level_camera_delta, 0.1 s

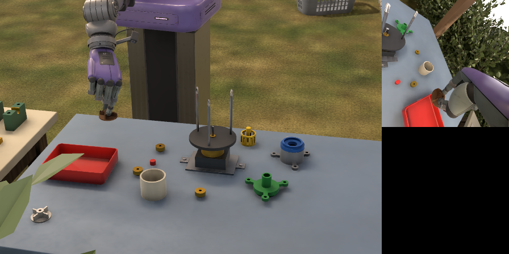R -206 593 1217, -19 98 -8, 34 -1 -94, 0, tips 15 35 122, 16 61 122, 7 32 70, -8 28 65, -16 31 57. Base. Camera 1561, -1 47 88, 100 2 0

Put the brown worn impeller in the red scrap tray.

R454534498500501501501t501514495i502485496m500499501r500500498l501500501 B500500500
